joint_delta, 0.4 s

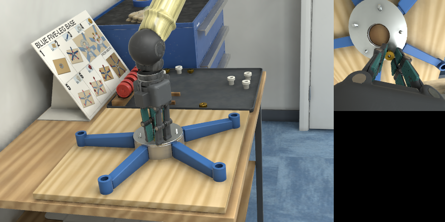R joints 120 15 40 101 -60 -49 4, 730 -20 89, -1 1 -100, -84 54 1, 22. Torso joints 621. Base. Camera 481 1058 657, 18 -89 -42, -98 -15 -10

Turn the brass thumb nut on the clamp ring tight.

R544443426500599558930479 B500500500
